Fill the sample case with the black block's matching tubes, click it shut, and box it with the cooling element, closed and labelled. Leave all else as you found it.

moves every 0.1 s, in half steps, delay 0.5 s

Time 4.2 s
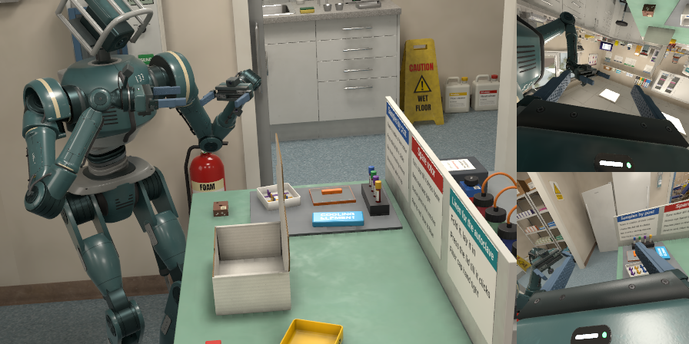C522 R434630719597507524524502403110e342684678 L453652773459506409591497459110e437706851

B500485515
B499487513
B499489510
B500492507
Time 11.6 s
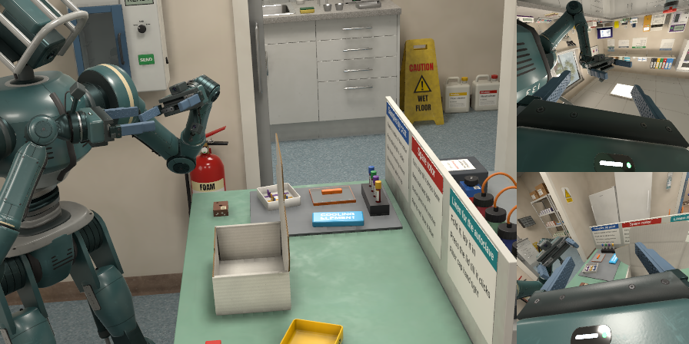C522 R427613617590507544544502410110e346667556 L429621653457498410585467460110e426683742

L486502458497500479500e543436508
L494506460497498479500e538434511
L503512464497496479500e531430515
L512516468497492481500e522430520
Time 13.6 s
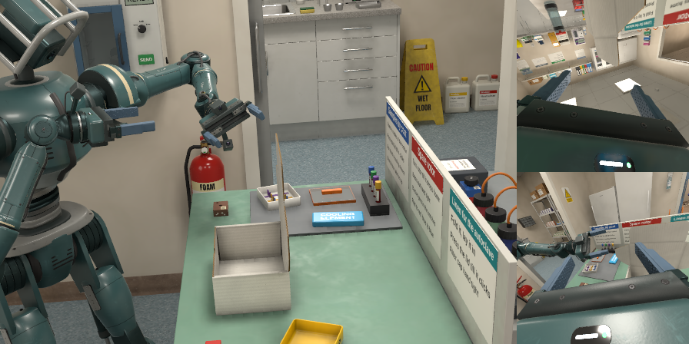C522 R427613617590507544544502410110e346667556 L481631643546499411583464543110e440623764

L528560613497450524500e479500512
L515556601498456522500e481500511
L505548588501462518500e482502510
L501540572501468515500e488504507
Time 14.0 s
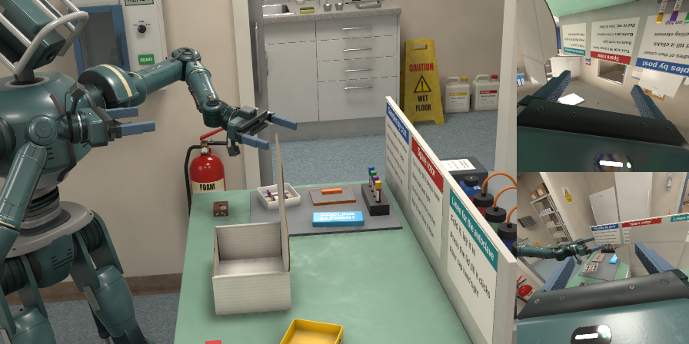C522 R427613617590507544544502410110e346667556 L503646672583514446555490583110e432620769

L497530557501476513500
L496520539500484509500
L496512523500490504500
hold
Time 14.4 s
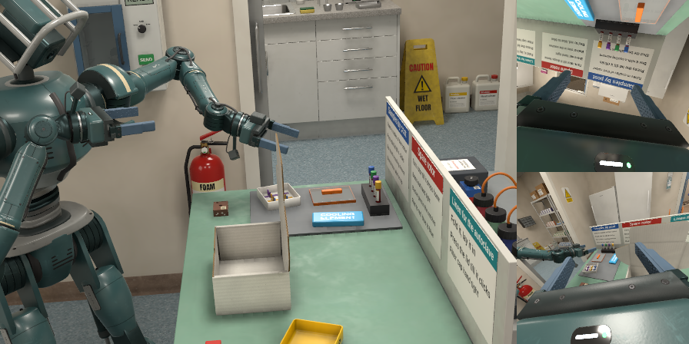C522 R427613617590507544544502410110e346667556 L509659697593530479523499597110e427620772

hold
hold
L525512495500500500460
L552526490500500500460
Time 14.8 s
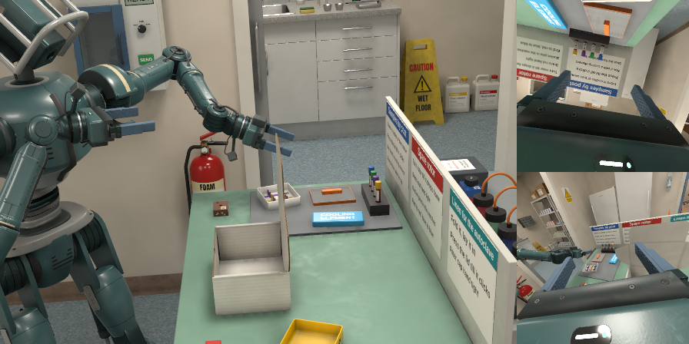C522 R427613617590507544544502410110e346667556 L508665708593537494507500600110e424620774

L576540485500500500460
L590546485502500499460
L596548484502500499460
L598548483500500500460
L595548482500500500460
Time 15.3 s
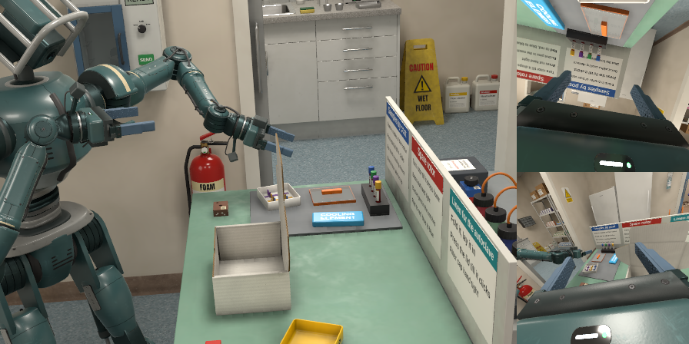C522 R427613617590507544544502410110e346667556 L510667708593537495506500600104e426620773

L592544484500502500467
L576536485
L554526491500500500500e532512459
L528514496
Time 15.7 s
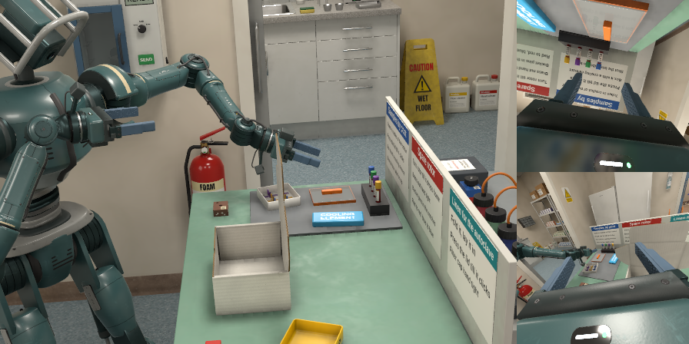C522 R427613617590507544544502410110e346667556 L529676705593537495505499600068e439626764

hold
L500502500
hold
L504502498
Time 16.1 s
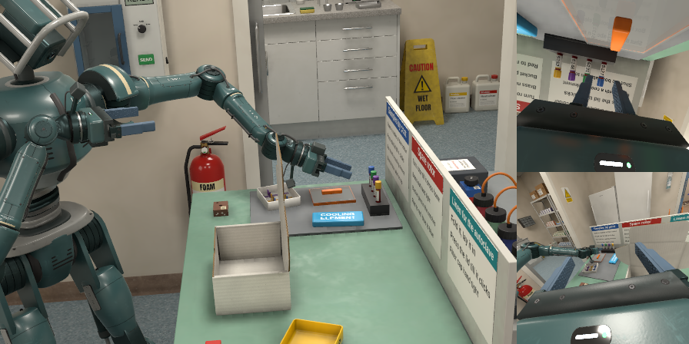C522 R427613617590507544544502410110e346667556 L548685701593537494506500600032e450632753

L519510501
L536520503
L539524501
L536518499
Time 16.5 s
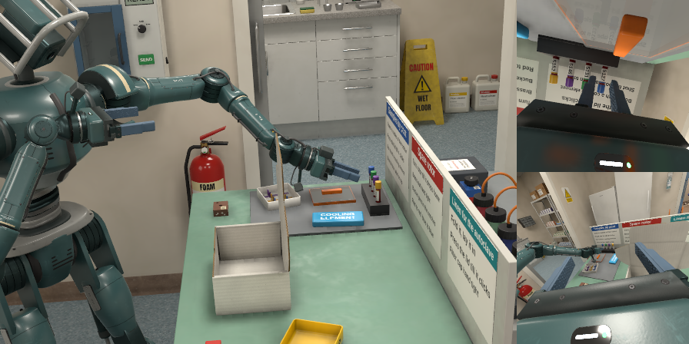C522 R427613617590507544544502410110e346667556 L552687701593537495506500600026e453632750

L521508500
L506502499
hold
hold
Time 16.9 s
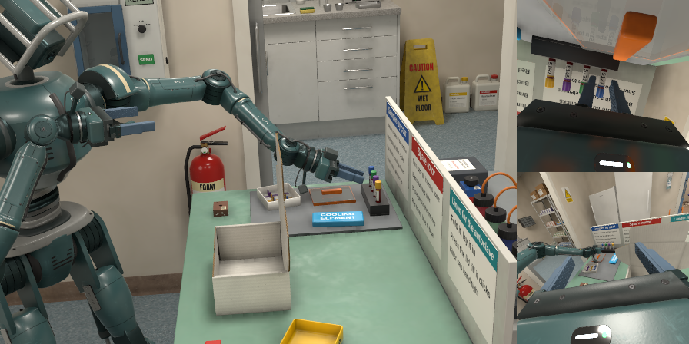C522 R427613617590507544544502410110e346667556 L556689701593537495506500600026e455634747

L500500500500500500494
hold
L500500500500500500494
hold
L500500500500500500494
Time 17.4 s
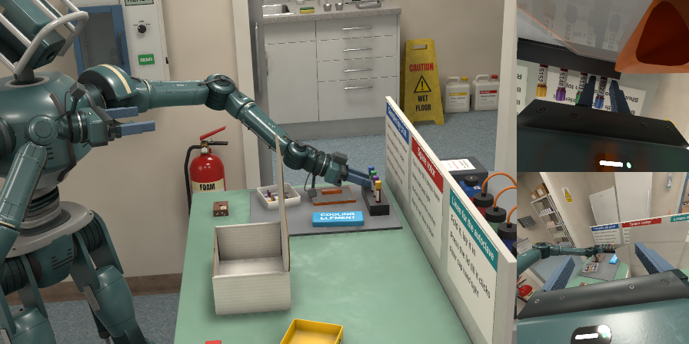C522 R427613617590507544544502410110e346667556 L561692701593537495506500600026e457636743

hold
L500500500500500500496
hold
L500496500
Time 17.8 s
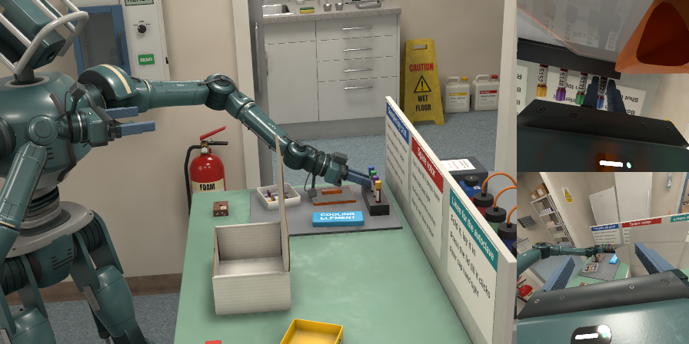C522 R427613617590507544544502410110e346667556 L561692701593537495506500600016e457636743

L500474500
L500452500
L494444501492494502500
L486452499482486505500
L474472498466474509500
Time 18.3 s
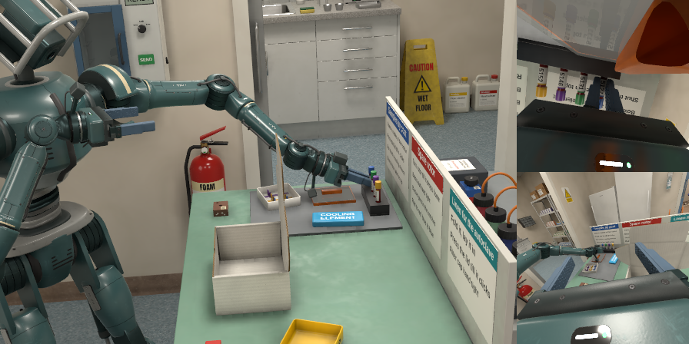C522 R427613617590507544544502410110e346667556 L561692701593537495506500600011e457636743

L463492500451464511500
L456502499443458513500
L453504498442456516500
L452504496442456516500
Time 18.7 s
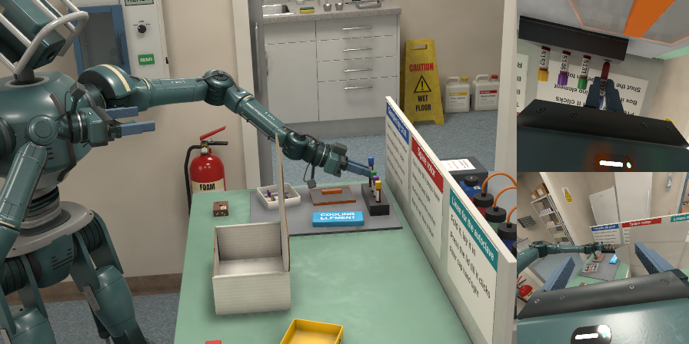C522 R427613617590507544544502410110e346667556 L560683701592538495504502600011e455633746

L452504496441456514500
L452504496441456514500
L452504496443454513500
L452504496445452512500
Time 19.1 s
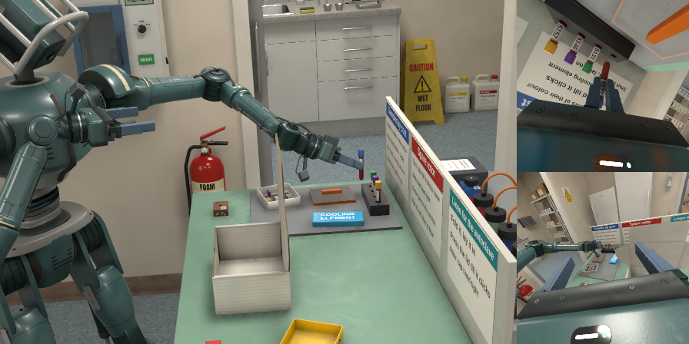C522 R427613617590507544544502410110e346667556 L553680700589545503479535591011e454631749

L454504495445450512500
L454504495446446509500
L452506496449444507500
L452506496452444508500
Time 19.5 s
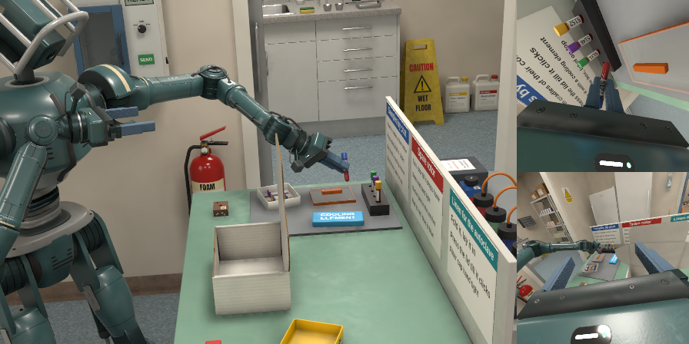C522 R427613617590507544544502410110e346667556 L542681700581558508448565556011e452630751

L454506495454442507500
L454506495455440506500
L454506495458438507500e503492501
L455506497458436507500
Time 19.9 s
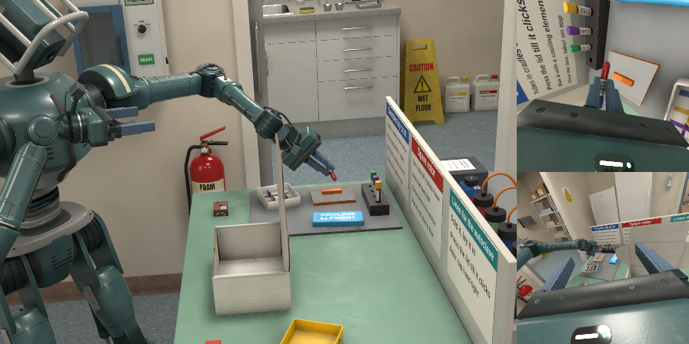C522 R427613617590507544544502410110e346667556 L532682699572568511431572502011e450630753

L454506495460436506500
L454508495461436508500
L454508495461436508500
L456508495463436507500
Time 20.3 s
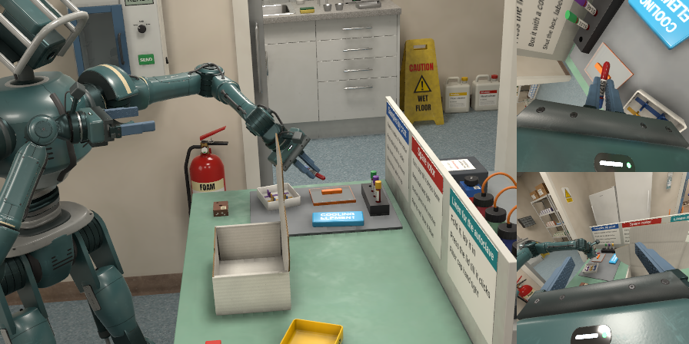C522 R427613617590507544544502410110e346667556 L521683698563576514439560448011e450630754

L456508495463436507500
L460512494467444507500
L468518495473454505500
L482532496483472502500
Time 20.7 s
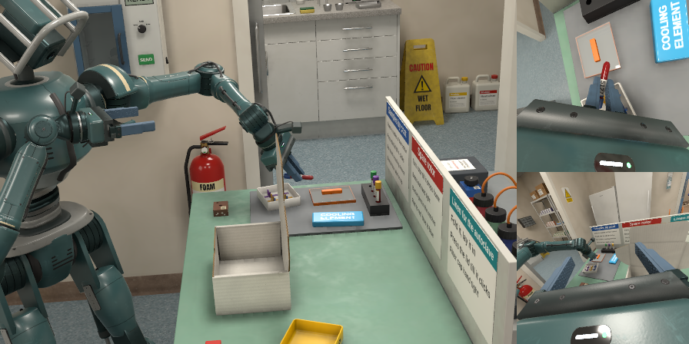C522 R427613617590507544544502410110e346667556 L511685697551585517471535411011e450629754

L493542499494490501500
L497528499
L500510500
L500500500
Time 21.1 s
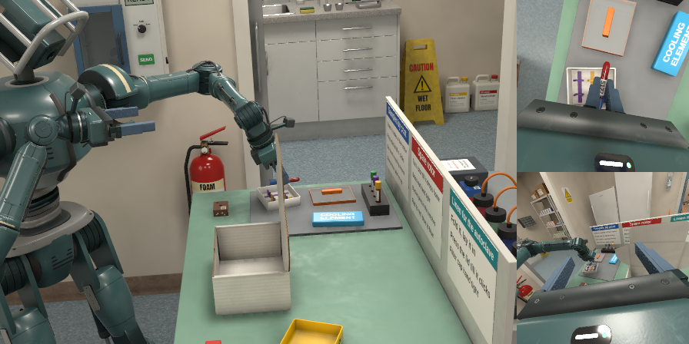C522 R427613617590507544544502410110e346667556 L501687695539591513515508401011e448628756

hold
L502500499
L503504494500496500500
L506510490500492500500
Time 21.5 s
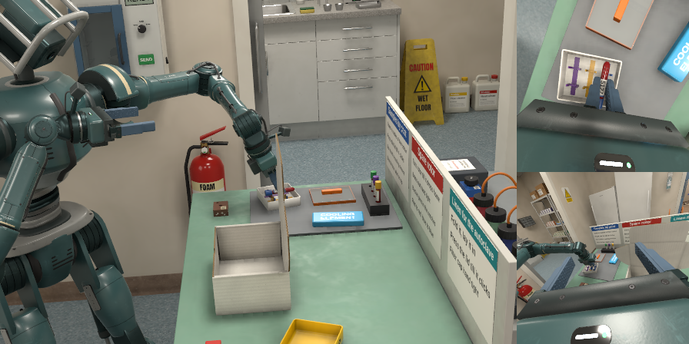C522 R427613617590507544544502410110e346667556 L499694695536593511527501404011e448629756

L505516493
L503518496
L500518500
L500518500
hold
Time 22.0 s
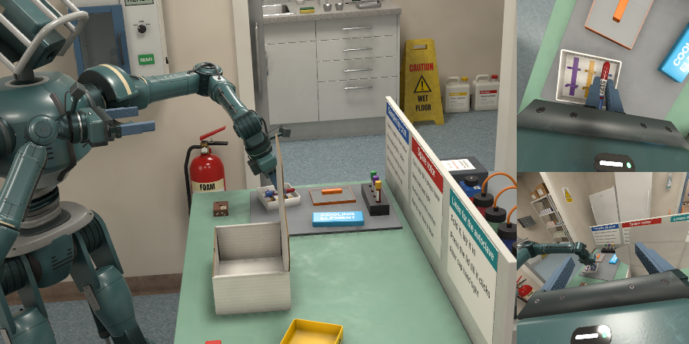C522 R427613617590507544544502410110e346667556 L499694694536593511528501404011e449629755

hold
L500500500
hold
L500500500500500500510
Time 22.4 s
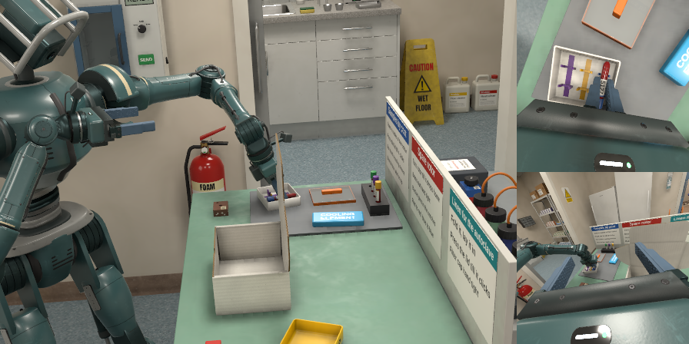C522 R427613617590507544544502410110e346667556 L500698693536593512530501405011e450631753

L500500500500500500505
hold
hold
hold
hold
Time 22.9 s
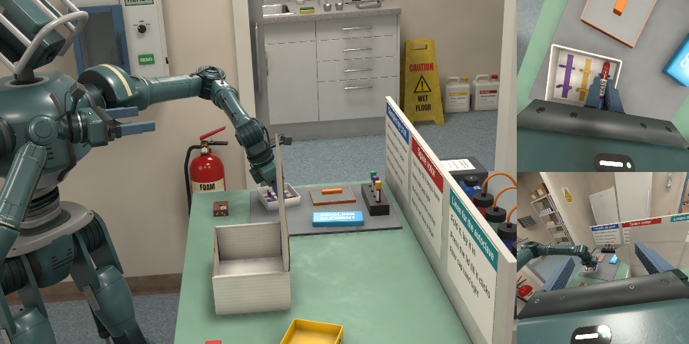C522 R427613617590507544544502410110e346667556 L500699693536593512530501405011e450631753

hold
hold
hold
L500474500
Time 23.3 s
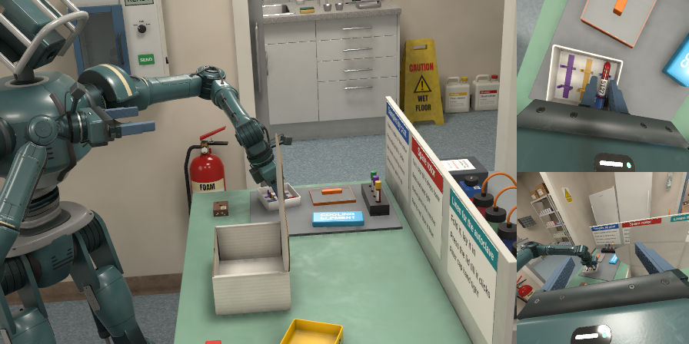C522 R427613617590507544544502410110e346667556 L500699693536593512530501405021e450631753

L502448499500502500510
L508446498508514498500
L516460496517528498500
L528476494528544496500
L536490491534558495500
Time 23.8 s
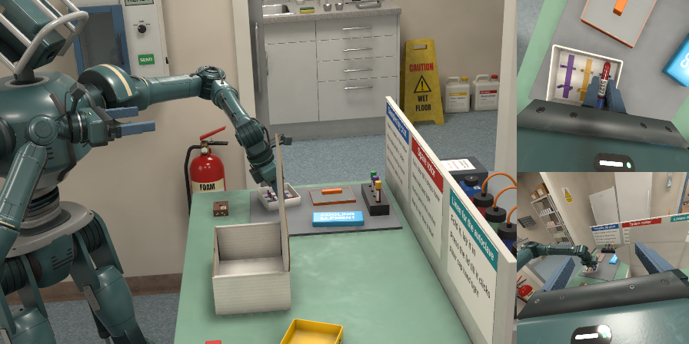C522 R427613617590507544544502410110e346667556 L500699693536593512530501405016e450631753

L540496490538564495500e516500480
L539496488540566494500
L538496486539568492500
L538498486540568494500
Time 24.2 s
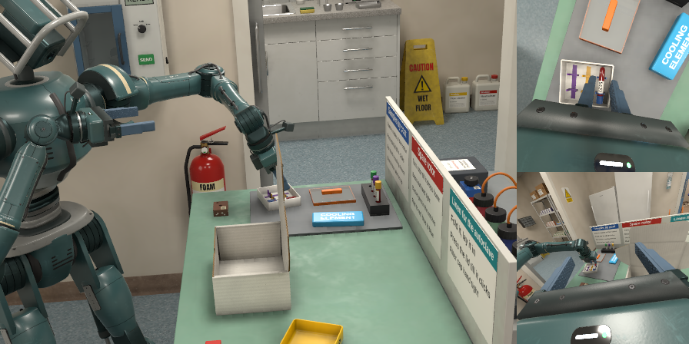C522 R427613617590507544544502410110e346667556 L502688693539591514515509402026e450630753

L539496488540566494500
L540496485540564494500
L540496485545564494500
L540498485547562495500
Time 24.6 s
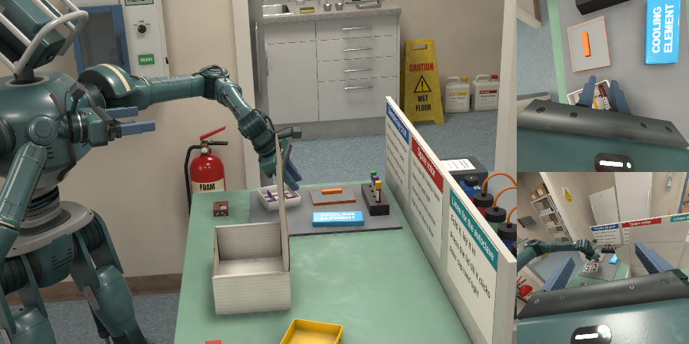C522 R427613617590507544544502410110e346667556 L511687690551584518470537412026e453630749

L540498485549560494500
L540498485551558493500
L541500487552556492500e511496483
L541500487554554491500
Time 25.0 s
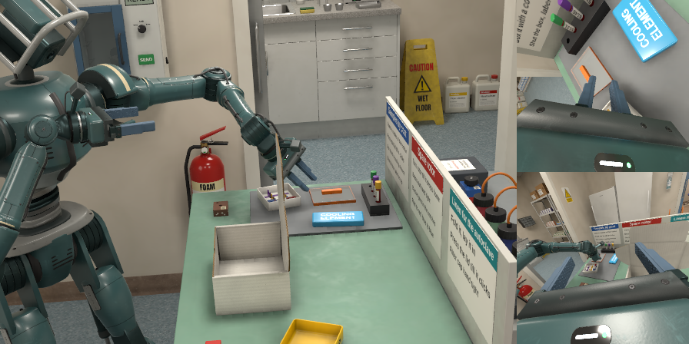C522 R427613617590507544544502410110e346667556 L520686687563576515438562452026e455631747

L540500485556552490500
L540500485558550489500
L541500484559548486500
L541500484560546485500
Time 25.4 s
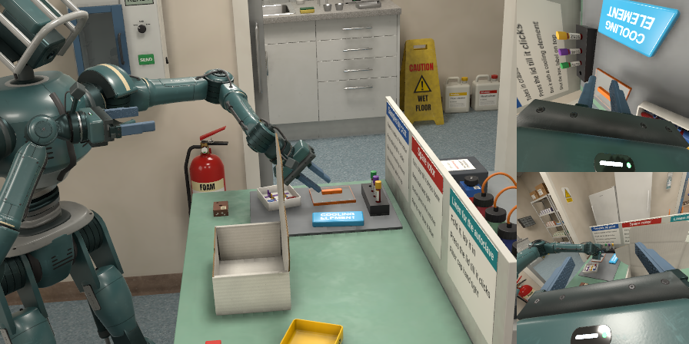C522 R427613617590507544544502410110e346667556 L529686684573567512432573509026e457632744

L541500484560546485500
L540502485560546485500
L537502484558544484500
L533502484552540487500
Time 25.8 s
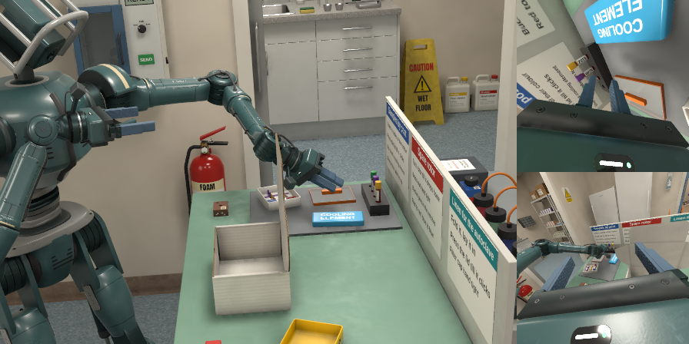C522 R427613617590507544544502410110e346667556 L538686681582556509452561563026e459632740

L526500488540530490500e507492487
L518500492527520492500
L509500495514510497500
hold
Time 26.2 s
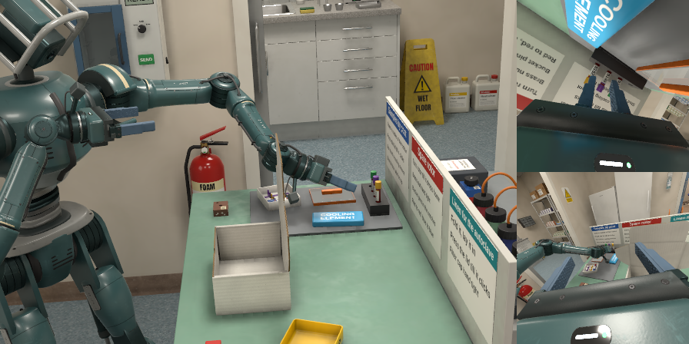C522 R427613617590507544544502410110e346667556 L547686678590544502485527595026e461633735

hold
L521514497
L544528497
L548530496
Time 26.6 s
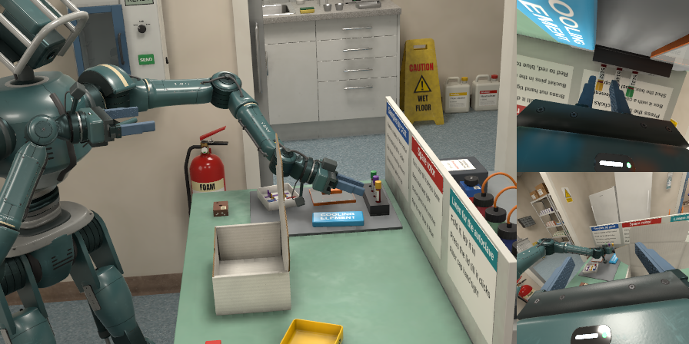C522 R427613617590507544544502410110e346667556 L552686675593537495505500600026e462632732

L542522498
L522510499
L507502501
hold
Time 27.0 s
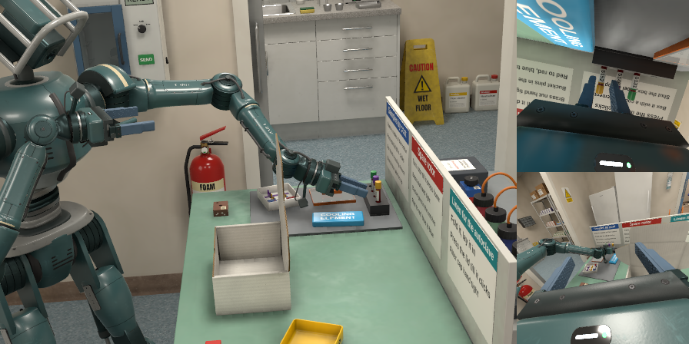C522 R427613617590507544544502410110e346667556 L555688675593537495506500600026e463633731

hold
L499500498500500500494
hold
L500500500500500500494
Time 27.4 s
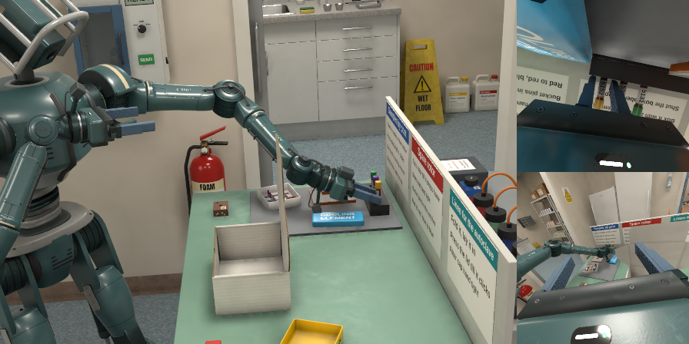C522 R427613617590507544544502410110e346667556 L562692674593537495506500600026e465636724

hold
L500500500500500500495
hold
L500500500500500500496
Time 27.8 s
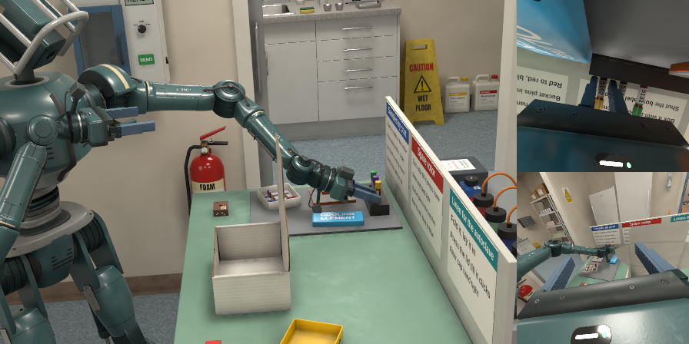C522 R427613617590507544544502410110e346667556 L562692674593537495505500600020e465636723

hold
L500496500
L500474500
L500452500
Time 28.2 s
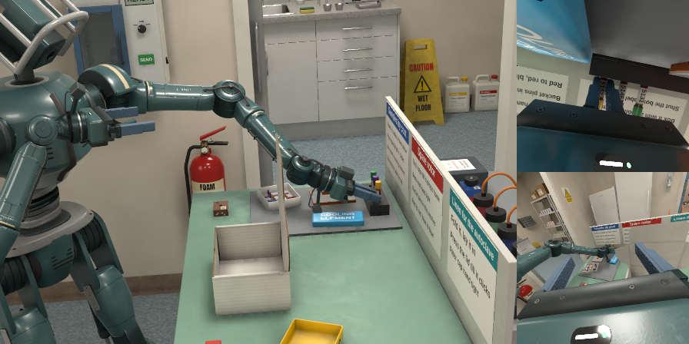C522 R427613617590507544544502410110e346667556 L562692674593537495505500600012e465636723

L493446504492494502500
L484452509481486503500
L472472515465474508500
L460492519450464514500
L453502523444458515500
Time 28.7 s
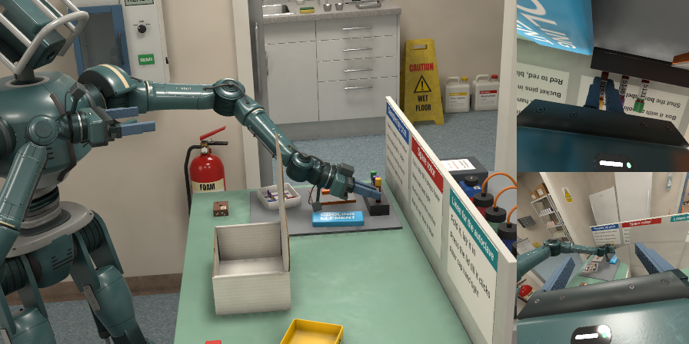C522 R427613617590507544544502410110e346667556 L562688674593537495506500600011e465635724

L451502522441456514500
L450502521441456514500e489492526
L451504522442456516500
L451504522441454514500
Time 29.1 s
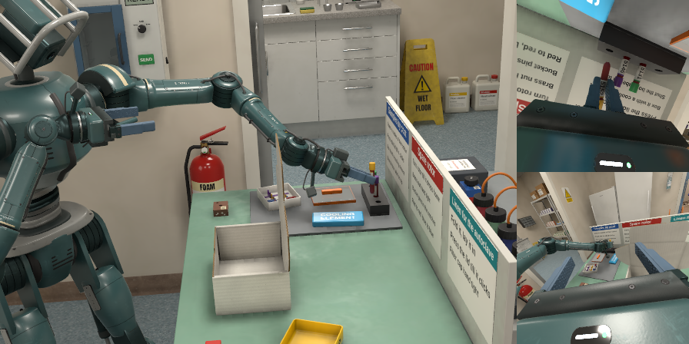C522 R427613617590507544544502410110e346667556 L558680677591541500491520598011e463631730

L450504521441452514500
L450504521444450510500
L452504520446448509500
L452504520448446508500
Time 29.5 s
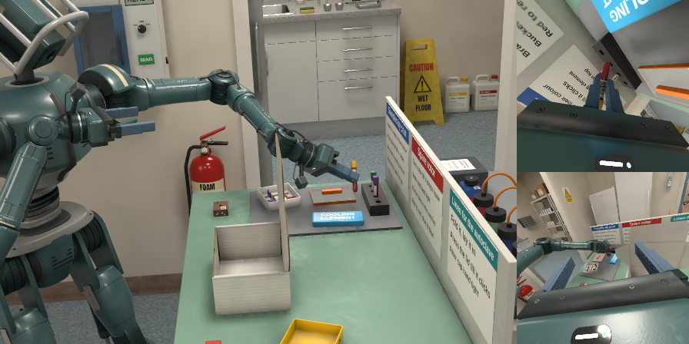C522 R427613617590507544544502410110e346667556 L547681682584553508458556572011e461631736

L450506521449446507500
L452506520451444506500
L452506520452440508500
L452504520454438507500
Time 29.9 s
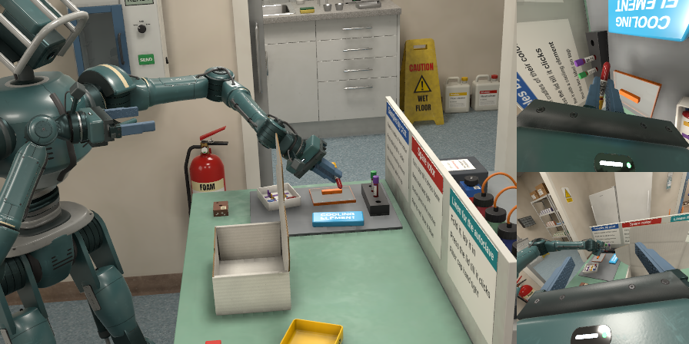C522 R427613617590507544544502410110e346667556 L535682686576564511435573522011e457630743

L452506521457438505500
L453508519460438506500
L453508519463436507500
L453508519463434507500
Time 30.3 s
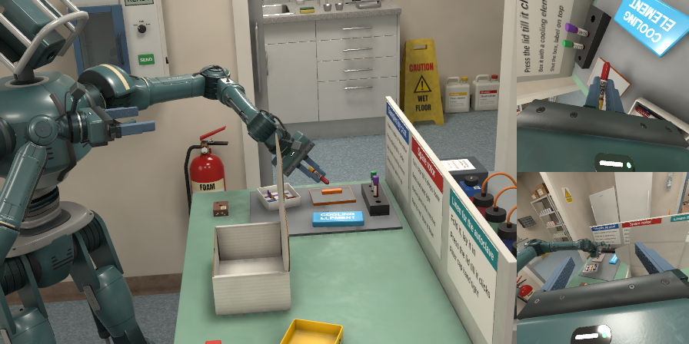C522 R427613617590507544544502410110e346667556 L524683691567573514434567466011e454630748

L453506519462434505500
L452506517460434506500
L454508516463436507500
L459512513467444507500
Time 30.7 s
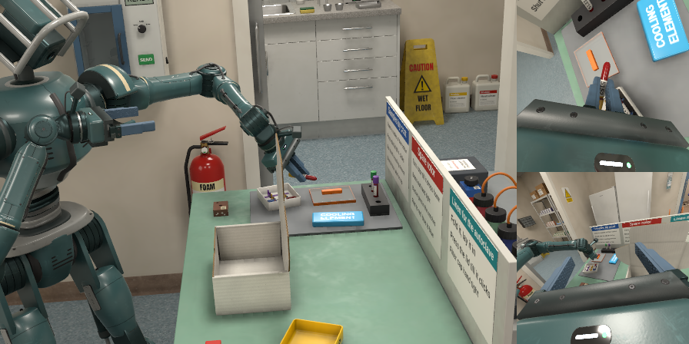C522 R427613617590507544544502410110e346667556 L514684695555582517458545421011e451629752

L466516509472454504500
L479530507483472502500
L492542502494490501500
L498530501
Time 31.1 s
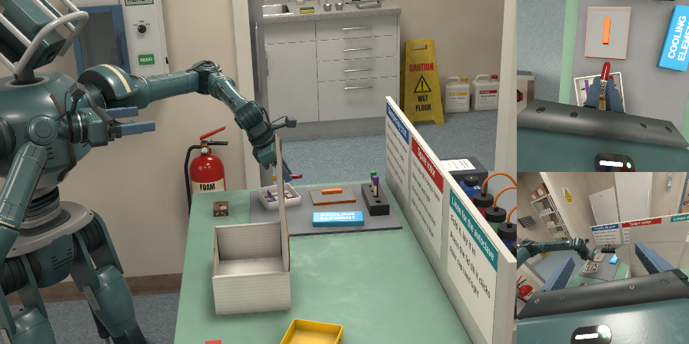C522 R427613617590507544544502410110e346667556 L503686699542589516503517401011e448628756

L500510500
hold
hold
L502512499
